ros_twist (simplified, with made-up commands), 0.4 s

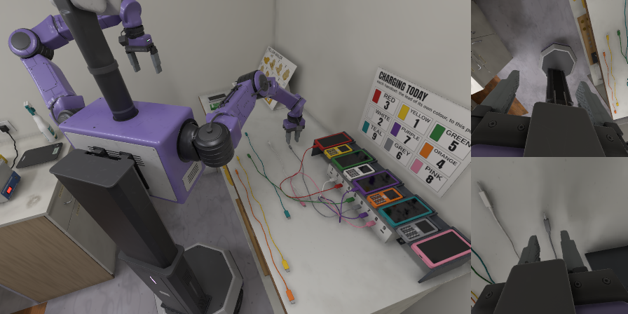R 601 -400 60, 0 0 -100, 55 -84 0, 36. L 388 173 487, 0 0 -100, 0 -100 0, 94. Base. Camera -364 -493 828, 68 30 -67, 33 -94 -9

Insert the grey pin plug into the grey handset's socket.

right_twist: {linear: {x: 0.002, y: 0.004, z: -0.027}, angular: {x: 0.00, y: 0.00, z: 0.07}}
right_gripper: {position: 0.019}
left_twist: {linear: {x: 0.000, y: 0.000, z: 0.000}, angular: {x: 0.00, y: 0.00, z: 0.00}}
left_gripper: {position: 0.094}
cmd_vel: {linear: {x: 0.000, y: 0.000}, angular: {z: 0.000}}
